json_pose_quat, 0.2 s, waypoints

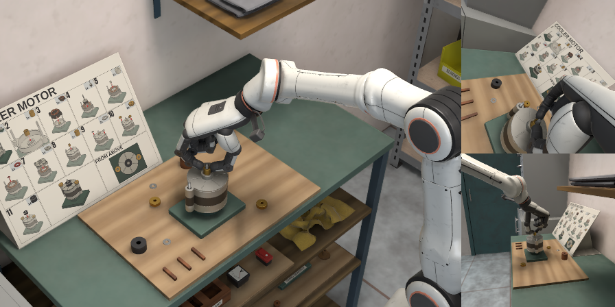R 648 -14 145, 2 1 -100, 89 45 3, 3, tips 24 49 154, 26 83 157, 9 64 89, -14 61 80, -31 59 72. Camera -165 944 1325, 46 -59 -67, -78 -63 2
{"arm": {"position": [0.648, -0.014, 0.145], "rotation": [0.008, 0.525, 0.851, 0.010], "gripper": 0.003, "thumb": [0.024, 0.049, 0.154], "index": [0.026, 0.083, 0.157], "middle": [0.009, 0.064, 0.089], "ring": [-0.014, 0.061, 0.080], "little": [-0.031, 0.059, 0.072]}}

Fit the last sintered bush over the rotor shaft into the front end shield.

{"arm": {"position": [0.648, -0.014, 0.146], "rotation": [0.008, 0.526, 0.851, 0.011], "gripper": 0.007, "thumb": [0.024, 0.048, 0.155], "index": [0.025, 0.085, 0.157], "middle": [0.009, 0.063, 0.101], "ring": [-0.014, 0.058, 0.090], "little": [-0.031, 0.057, 0.079]}}
